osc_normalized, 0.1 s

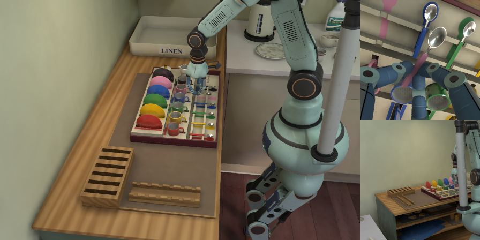R 391 -96 100, 0 1 -100, 18 98 1, 4, tips 0 -18 146, 6 2 147, -5 1 147. Base. Camera 315 1126 940, 9 -77 -63, -99 -12 0

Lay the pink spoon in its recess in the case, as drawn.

[-0.035, -0.104, -0.080, 0.001, -0.008, 0.066, 0.95, 0.000, 0.000, 0.000, 0.000, 0.000, 0.000, 0.000, 0.000, 0.000, 0.000, 0.000, 0.000]
